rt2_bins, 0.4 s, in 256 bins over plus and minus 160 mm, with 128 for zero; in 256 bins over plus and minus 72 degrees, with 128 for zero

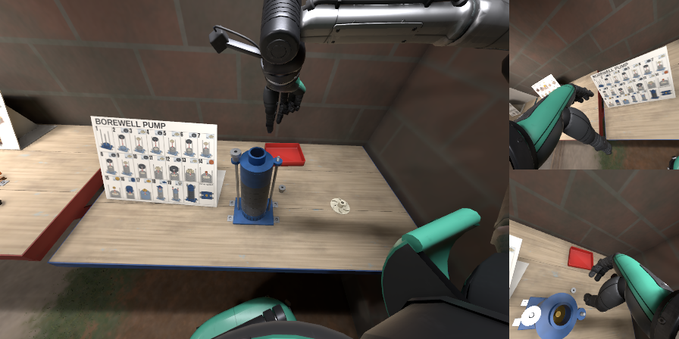R 467 -211 1085, 0 1 -100, 75 -66 -1, 34, tips 15 22 125, 24 71 126, 6 71 125, -10 41 66, -22 39 60. L 425 247 1210, 0 0 -100, -100 0 0, 96, tips 15 12 123, 21 -106 124, 4 -106 125, -13 -107 122, -28 -104 102. Base. Head -20 40. Camera 128 -29 1308, 64 -26 -72, -34 -94 4

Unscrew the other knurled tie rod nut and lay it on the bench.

0 119 181 119 127 128 43 166 128 128 128 128 128 128 128 128 128 128 128 128 128 128 128 128 128 128 128 128 128 0 128 128 128 128 128 128 128 128 128 128 128 128 128 128 128 128 128 128 128 128
